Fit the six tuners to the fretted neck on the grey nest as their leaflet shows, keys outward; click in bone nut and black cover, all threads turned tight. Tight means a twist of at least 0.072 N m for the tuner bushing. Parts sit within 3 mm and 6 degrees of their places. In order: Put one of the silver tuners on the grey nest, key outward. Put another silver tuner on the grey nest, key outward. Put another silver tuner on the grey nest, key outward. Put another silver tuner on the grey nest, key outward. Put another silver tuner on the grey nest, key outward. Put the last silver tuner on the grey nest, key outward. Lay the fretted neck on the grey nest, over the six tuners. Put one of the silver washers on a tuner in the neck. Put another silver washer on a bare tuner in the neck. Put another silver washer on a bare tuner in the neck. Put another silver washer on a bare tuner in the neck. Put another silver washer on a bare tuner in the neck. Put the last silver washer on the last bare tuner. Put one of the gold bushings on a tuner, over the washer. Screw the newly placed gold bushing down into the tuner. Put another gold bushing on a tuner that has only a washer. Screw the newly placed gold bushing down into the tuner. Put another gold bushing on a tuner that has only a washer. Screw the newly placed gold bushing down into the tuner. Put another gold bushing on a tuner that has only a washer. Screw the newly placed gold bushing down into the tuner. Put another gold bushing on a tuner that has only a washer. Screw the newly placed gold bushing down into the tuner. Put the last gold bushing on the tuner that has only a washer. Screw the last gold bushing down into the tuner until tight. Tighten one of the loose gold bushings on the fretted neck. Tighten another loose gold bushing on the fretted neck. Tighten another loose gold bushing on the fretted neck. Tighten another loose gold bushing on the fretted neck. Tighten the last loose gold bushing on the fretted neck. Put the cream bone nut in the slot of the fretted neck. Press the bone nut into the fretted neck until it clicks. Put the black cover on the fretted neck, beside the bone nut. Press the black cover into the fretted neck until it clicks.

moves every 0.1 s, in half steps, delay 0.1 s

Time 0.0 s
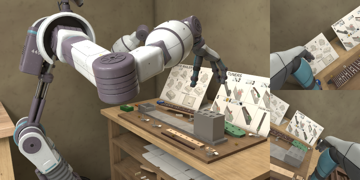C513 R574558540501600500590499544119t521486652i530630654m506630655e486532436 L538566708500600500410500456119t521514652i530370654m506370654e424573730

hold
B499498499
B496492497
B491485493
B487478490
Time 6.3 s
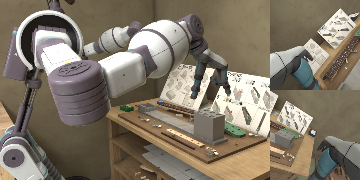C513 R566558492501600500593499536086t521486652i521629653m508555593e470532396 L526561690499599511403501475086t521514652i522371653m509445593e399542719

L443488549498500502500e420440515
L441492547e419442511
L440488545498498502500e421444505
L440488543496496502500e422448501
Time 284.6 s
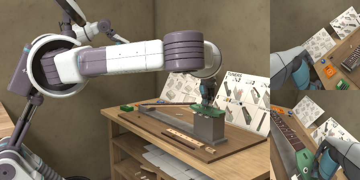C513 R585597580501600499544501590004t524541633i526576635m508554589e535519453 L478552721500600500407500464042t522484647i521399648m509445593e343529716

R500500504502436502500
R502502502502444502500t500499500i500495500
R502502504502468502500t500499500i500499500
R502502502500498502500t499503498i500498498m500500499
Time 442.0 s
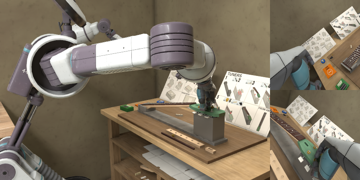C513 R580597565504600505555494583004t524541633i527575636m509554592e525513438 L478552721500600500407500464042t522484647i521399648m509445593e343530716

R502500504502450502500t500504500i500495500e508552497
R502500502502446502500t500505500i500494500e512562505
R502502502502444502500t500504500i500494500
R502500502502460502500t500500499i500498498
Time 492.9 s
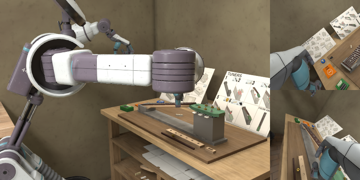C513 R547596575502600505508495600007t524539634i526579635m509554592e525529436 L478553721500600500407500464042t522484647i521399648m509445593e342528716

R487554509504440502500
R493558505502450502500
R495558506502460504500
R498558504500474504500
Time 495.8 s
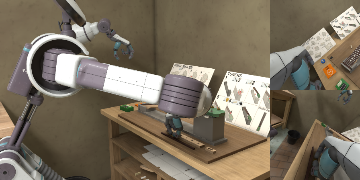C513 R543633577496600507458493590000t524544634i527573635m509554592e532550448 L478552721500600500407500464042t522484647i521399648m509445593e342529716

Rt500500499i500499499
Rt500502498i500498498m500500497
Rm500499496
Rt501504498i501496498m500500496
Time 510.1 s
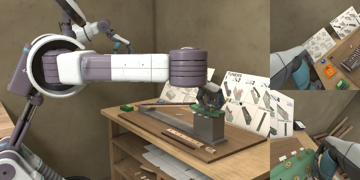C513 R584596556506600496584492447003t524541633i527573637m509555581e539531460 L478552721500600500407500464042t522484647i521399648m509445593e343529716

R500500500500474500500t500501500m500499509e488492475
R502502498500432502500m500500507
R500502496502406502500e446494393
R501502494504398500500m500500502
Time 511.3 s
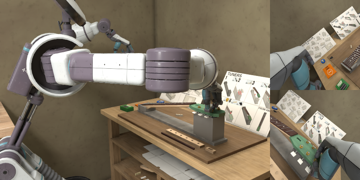C513 R585596556505600504564494577004t524540633i526575636m508555593e521527430 L478552721500600500407500464042t522484647i521399648m509445593e342528716

R504500502504442502500t500502500i501497500
R502500504502438502500t500505500i501495500
R502500504502436502500i501495500
R502498504502450502500t500504500i500500499
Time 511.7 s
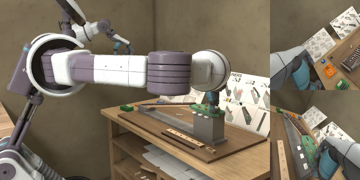C513 R585596557502600506525493597001t524543633i527573636m508555593e523530432 L478552721500600500407500464042t522484647i521399648m509445593e342528716

R500500502t500501498i500498498m500500499
R500500500500510500500t500502498i500497498m501500497
R500500498500540500500m501499496
R500500498500556500500t500503499i500496499m500500496
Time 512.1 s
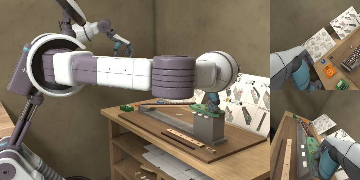C513 R586596557501600507507493599000t524543633i527572635m508555592e524532435 L478553721500600500407500464042t522484647i521399648m509445593e342528716

R498500498500560500500t500504498i501495498m500500496
R498502496500558500500t500505498m500500496e486478483
R498502498500556498500i501494497m500500496
R496502498498558498500t500506498m500500496
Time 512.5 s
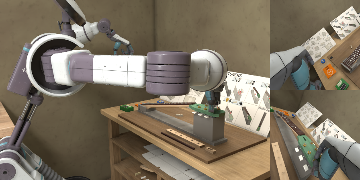C513 R586596557502600506547493588000t524544633i527571635m509555586e521528430 L478552721500600500407500464042t522484647i521399648m509445593e342529716

R498502498498560498500i501493497m500500496
R498502500500562498500m500500496
R498502500500568498500t501506497m500501497e520498526
R498502500498576498500 Le500502500
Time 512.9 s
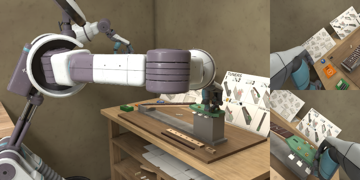C513 R585596556505600505580493560000t524544633i527571636m509555581e521528431 L478552721500600500407500464042t522484647i521399648m509445593e343529716

R496502500496586498500e546496564
R496502502496594500500
R498502502496600500500e563494604
R496502502496602500500
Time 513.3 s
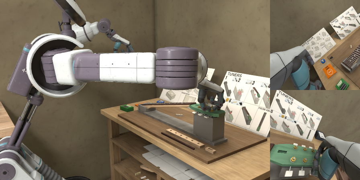C513 R585596556506600501600493502000t525544633i527571636m509556579e530528442 L478552721500600500407500464042t522484647i521399648m509445593e342529716

R496502504494586497500t500504499i501496498e551502601
R498502502494548499500t500501500i500499500
R500502500496496500500t500499500i500501500
R502502498496444502500e475494445
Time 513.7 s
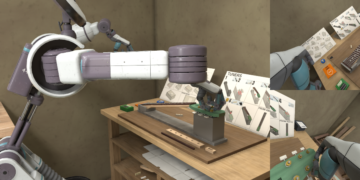C513 R584596556506600497585493448000t524544633i527571636m509556579e539528459 L478553721500600500407500464042t522484647i521399648m509445593e343529716

R502502496498410502500t501498500i500502500
R502500496500398500500t500498500e441498396
R502500498502400500500t500497500i500502500
R502498500504406500500i500502500
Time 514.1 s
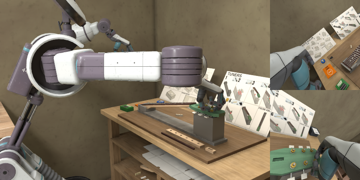C513 R585597556507600498600493500002t525542633i527573636m509556579e531527445 L478552721500600500407500464042t522484647i521399648m509445593e342529716

R502500498504414502500t500499500m500500501e452496433
R502500498504424502500t500501500i500502500m500499506e466482457
R504498500504434502500m500498509
R504498500504438502500i500500499m500499509
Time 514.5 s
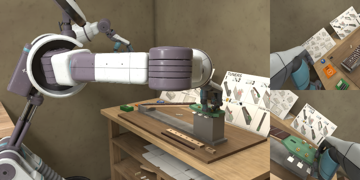C513 R585597556506600502581494559005t525540633i527575636m509555582e522526432 L478552721500600500407500464042t522484647i521399648m509445593e342529716

R504502500504440502500m500500507
R504500500504442502500
R504500502502444502500t500501500i500499500m500501502
R502498502502442502500t499505500i500495500
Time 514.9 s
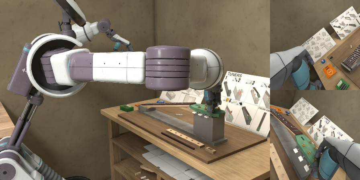C513 R585597556504600505548494587004t525541633i527576635m509554592e521526431 L478552721500600500407500464042t522484647i521399648m509445593e342529716

R500500504502438502500m500500501e520536524
R502500504504442502500t500504500i501495500
Rt500500499i500499499
R500502500500498502500t501502498i501497498m500500497
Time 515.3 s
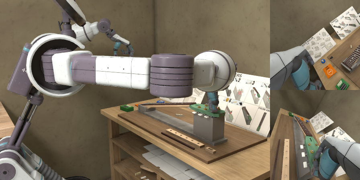C513 R585596557501600507508493599000t524544633i527572636m509554593e524532435 L478552721500600500407500464042t522484647i521399648m509445593e342529716

R500502498498530500500t500503498m500499496
R500500498500552500500m500499496
R498500498500558500500t500504499i500496499m500500496e482474478
R498500498500558500500i500496498m500500496
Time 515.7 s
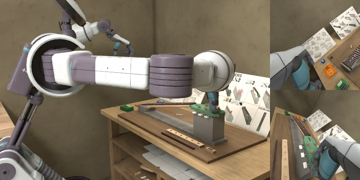C513 R586597557501600507524493597000t524544633i528572635m509554589e523531432 L478553721500600500407500464042t522484647i521399648m509445593e342529716

R498500498500556498500t501505498i501495497m500500496e491474491
R498502498500556498500t500506498i501494497m500500496
R498500498498558498500i501493497m500500496
R498500500498560498500t500507498m500500496e509496511
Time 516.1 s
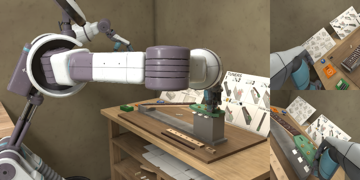C513 R585597556504600506562493579000t525544633i527572635m509554584e521526430 L478553721500600500407500464042t522484647i521399648m509445593e342529716

R498502500498564498500m500501497
R498502500498572498500
R498502500498582498500e539498554
R498502500498590498500m500501499
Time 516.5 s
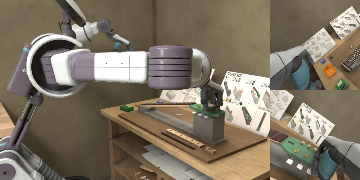C513 R585596556506600503591493541000t524545633i527572636m509555580e524526434 L478552721500600500407500464042t522484647i521399648m509445593e343529716

R498502500496598500500e560490594
R498502502496602500500
R498502502494598499500t500505498i501494497e558498612
R498502502494564499500t500502499i500498499
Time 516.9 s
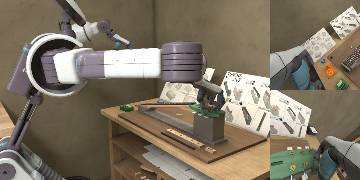C513 R584596556507600500596494473000t524544633i527572636m509556579e535525451 L478552721500600500407500464042t522484647i521399648m509445593e342529716

R498502502494526499500t500500499i500501500
R498502500496506502500t501499500
Rt501499500i500502500
Rt500498500
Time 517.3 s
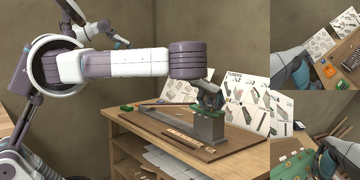C513 R584597556507600497584492447000t524544633i527572636m509556579e539526461 L478552721500600500407500464042t522484647i521399648m509445593e343529716

Rt500497500i500503500
R500500500m500499504
Rt500499500m500500507
R502500498500476500500m500500507
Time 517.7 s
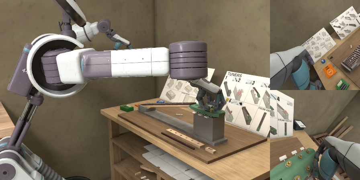C513 R584597556506600496584493447004t524541633i527575636m509555580e540526461 L478553721500600500407500464042t522484647i521399648m509445593e343529716

R502500498500436500500i500500499m500500507e468494431
R502500496502408502500m500499506
R502498496502398502500m500499505e440502392
R502498496504402500500
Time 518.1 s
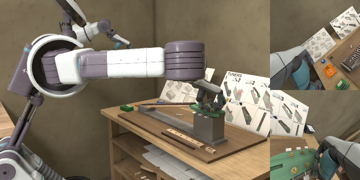C513 R585597556506600497598493483004t524541633i527576635m509555590e534525450 L478553721500600499407500464042t522484647i521399648m509445593e343529716

R502498500506408501500e443504416
R502500500506416501500e453496438
R504498500504426500500
R504500500504434502500m500500501e478490474 Le500502500
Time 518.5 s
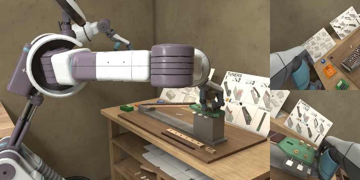C513 R585597556506600502587494548004t524541633i527576635m509554592e524525434 L478552721500600500407500464042t522484647i521399648m509445593e342529716

R502500500504438502500
R504498500504442502500
R502500502504446502500
R504500502504446502500t500501500i500499500
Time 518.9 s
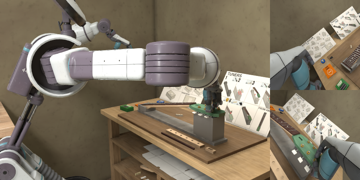C513 R585597556504600504557494582004t524541633i527576635m509554593e521524431 L478553721500600500407500464042t522484647i521399648m509445593e342529716

R504500504502442502500t500504500i500496500e513536513
R502498504502438502500t500505500i500496500
R500500504502442502500i501495500
R500500504502466502500t500499500i500499500
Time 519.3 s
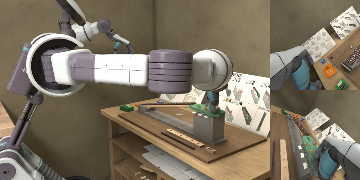C513 R586597557501600506518493598000t524544633i527573635m509554593e523529433 L478552721500600500407500464042t522484647i521399648m509445593e342528716

R500502502502496502500t500501498i501497498m500500498
R500502500500526500500t500502498i500498498m500500496
R500500498498548500500t500504499i500497499
R498500496500558500500m500500496
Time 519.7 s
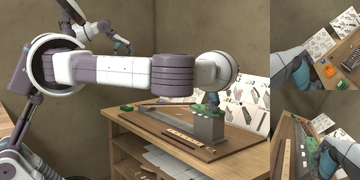C513 R586597557500600507512493599000t524543632i527572635m509554591e524531434 L478553721500600500407500464042t522484647i521399648m509445593e342528716

R498500498500558498500t500505499i501496499m500500496
R498502498500556498500t500505498i501495498m500500496e487476485
R498502498500556498500t500506498i501494497m500500496
R498502498498558498500i501493497m500500496
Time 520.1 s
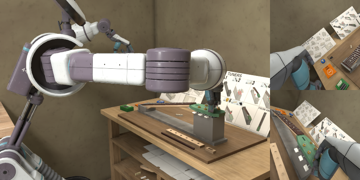C513 R586596556503600506551493586000t524544633i527572636m509554586e521526430 L478552721500600500407500464042t522484647i521399648m509445593e342529716

R498502500498560498500t501507497m500500496e507494509
R498502500500562498500m500501497
R498502500498570498500
R498502500498580500500i501493496m500501498e538498550
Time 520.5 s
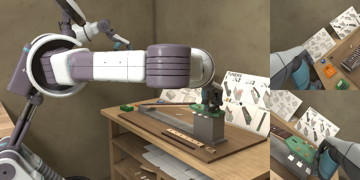C513 R585596556505600505583493556000t525544633i527572636m509554581e522525432 L478552721500600500407500464042t522484647i521399648m509445593e343529716

R498502502498590500500
R498502502496596498500e560494594
R498502502494602497500
R498502502494602499500t500506498i501494497e561496620
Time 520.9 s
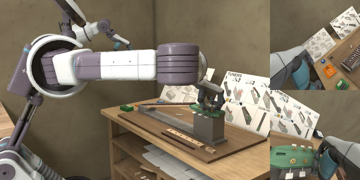C513 R585597556507600501600493495000t525544633i527572636m509555579e531525444 L478552721500600500407500464042t522484647i521399648m509445593e343529716

R498502502496572500500t500502499i500498499
Rt500499500i500501500
R500502498496474502500
R502502498496426502500t501499500i500502500e466492431
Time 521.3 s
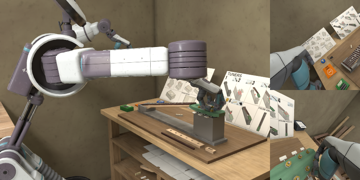C513 R584597556507600498585493448000t524544633i527572636m509555579e539525460 L478553721500600500407500464042t522484647i521399648m509445593e343529716

R502500496498402500500t501499500
R502500496502398500500t500498500i500503500
R502502496502402502500t500498500e440506406
R504500498504410502500
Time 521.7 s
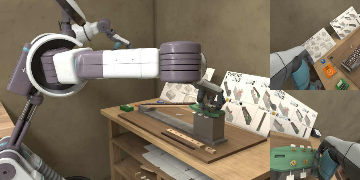C513 R585597556507600499600493507002t525542633i527574636m509555579e530525443 L478552721500600500407500464042t522484647i521399648m509445593e342529716

R504498500504418502500t499500500m500499505e459492444
R502500500504428502500m500498509
R504498500504436500500i499501500m500500507e482488478
R504498500504440500500m500500506
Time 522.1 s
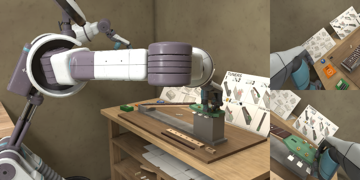C513 R585597556505600503578494562003t524541633i527575636m509554584e522524432 L478553721500600500407500464042t522484647i521399648m509445593e342529716

R502498500504444502500m500500504
R502500500504446502500m500500504
R504500502502444502500t500502500i500498500m500500503e511526511
R502502504502442502500t500505500i501495500e516546518
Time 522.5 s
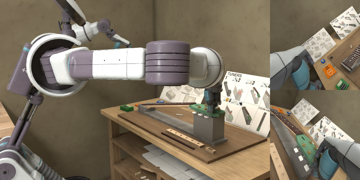C513 R585597556504600506546493588004t524541633i526576636m509554591e521524431 L478552721500600500407500464042t522484647i521399648m509445593e342529716

R502500504502438502500i501495500
R502498502502448502500t500499500i500499500
R500502502502472502500t500501498i500498498
R500502502500502502500t500502498m500500497
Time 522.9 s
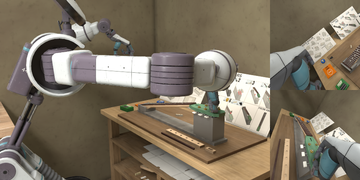C513 R586597557501600507507493599000t524544633i527572636m509554592e525531435 L478552721500600500407500464042t522484647i521399648m509445593e342528716

R500500500500532500500i501497499m500500496
R498498498500552500500m500500496
R498500496500558500500t500504499m500500497
R498500498500556500500t501504499i500496498m500500497
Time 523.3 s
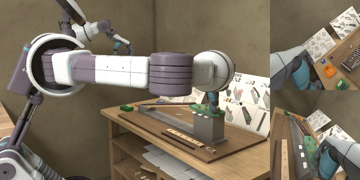C513 R586597557501600507525493597000t524544633i527572635m509554589e523530433 L478552721500600500407500464042t522484647i521399648m509445593e342528716

R498500498500554498500t501505499m500500496e493472493
R498502498498556498500t501505498i501495497m500500496
R496500500498558498500t501506498i501494497m500500497
R498500500500560498500i501493497m500501497
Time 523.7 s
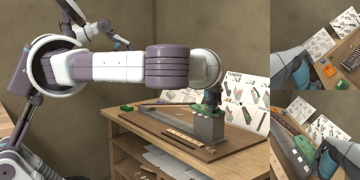C513 R585597556504600506562493579000t524544633i527572635m509554584e521525430 L478553721500600500407500464042t522484647i521399648m509445593e343530716

R498500500500564498500e514498517
R498502500498572498500m500501497
R498502502496582498500e541496554
R496502502496590498500t500507497
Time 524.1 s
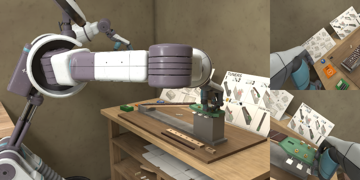C513 R585597556506600504591493541000t525544633i527572636m509555581e524525434 L478552721500600500407500464042t522484647i521399648m509445593e343529716

R498502502496598500500e560490594
R498502502496602500500
R498502504494598499500t500505498i501495497e558496612
R498502502494564499500t500502499i500499499
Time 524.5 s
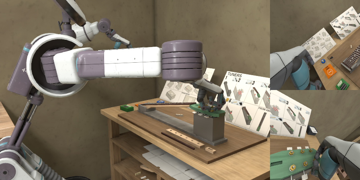C513 R585597556507600500596493473000t525544633i527571636m509555579e535524451 L478552721500600500407500464042t522484647i521399648m509445593e342528716

R500502502494526499500t500500499i500501500
R500502500496506502500t501499500i500501500
Rt501499500i500502500
Rt501499500
